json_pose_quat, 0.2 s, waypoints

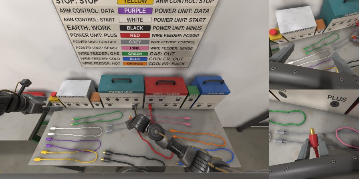R 449 17 83, 44 23 -87, 46 -89 -1, 23. L 440 415 315, 50 -28 -82, -48 -88 0, 110. Base. Head 0 51. Camera 126 0 820, 62 0 -78, 0 -100 0
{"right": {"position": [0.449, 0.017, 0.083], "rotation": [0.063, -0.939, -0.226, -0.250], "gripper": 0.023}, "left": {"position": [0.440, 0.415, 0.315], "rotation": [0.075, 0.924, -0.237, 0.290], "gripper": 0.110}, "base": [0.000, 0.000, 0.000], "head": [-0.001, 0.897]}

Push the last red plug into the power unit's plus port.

{"right": {"position": [0.473, 0.006, 0.081], "rotation": [0.041, -0.955, -0.146, -0.257], "gripper": 0.000}, "base": [0.000, 0.000, 0.001], "head": [-0.001, 0.896]}
